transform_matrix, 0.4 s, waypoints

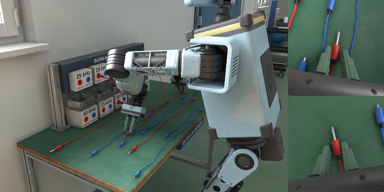R 442 -491 24, 2 -50 -87, -100 -3 0, 23. L 417 204 24, -3 50 -87, 100 4 -1, 20. Base. Camera -240 1129 624, 49 -80 -35, -85 -52 0
right matrix: 0.028 -0.999 0.017 0.442 -0.866 -0.033 -0.500 -0.491 0.500 -0.001 -0.866 0.024; gripper: 0.023
left matrix: -0.029 0.999 -0.027 0.417 0.865 0.038 0.500 0.204 0.501 -0.009 -0.865 0.024; gripper: 0.020
base: 0.000 0.000 0.000

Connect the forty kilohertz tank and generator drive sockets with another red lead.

right matrix: 0.029 -0.999 0.018 0.442 -0.866 -0.034 -0.499 -0.490 0.500 -0.001 -0.866 0.014
left matrix: -0.028 0.999 -0.024 0.418 0.866 0.036 0.499 0.203 0.500 -0.007 -0.866 0.014
